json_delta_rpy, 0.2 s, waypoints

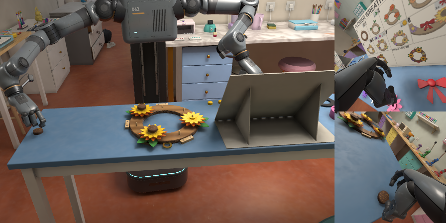R 564 -513 34, 0 -1 -100, 76 65 0, 25, tips 17 18 107, 27 75 109, 6 44 74, -13 40 66. L 524 378 87, 0 0 -100, -82 -58 0, 12, tips 17 -26 107, 26 -66 109, 6 -43 75, -13 -41 67. Base. Camera 1541 -133 603, -86 13 -49, 16 99 -2

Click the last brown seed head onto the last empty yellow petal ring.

{"right": {"position": {"x": 1.0, "y": 0.4, "z": -9.2}, "grip": 0.27, "thumb": {"thumb_x": -0.1, "thumb_y": -0.1, "thumb_z": 0.0}, "index": {"index_x": 0.1, "index_y": 0.5, "index_z": 0.7}, "middle": {"middle_x": 0.0, "middle_y": 0.0, "middle_z": 0.1}, "ring": {"ring_x": -0.2, "ring_y": -0.1, "ring_z": -0.7}}, "left": {"position": {"x": 0.0, "y": -0.1, "z": 0.1}, "thumb": {"thumb_x": -0.2, "thumb_y": -0.2, "thumb_z": -0.7}, "index": {"index_x": 0.0, "index_y": -0.1, "index_z": 0.1}, "middle": {"middle_x": 0.0, "middle_y": -0.2, "middle_z": -0.8}, "ring": {"ring_x": 0.0, "ring_y": 0.0, "ring_z": 0.1}}}
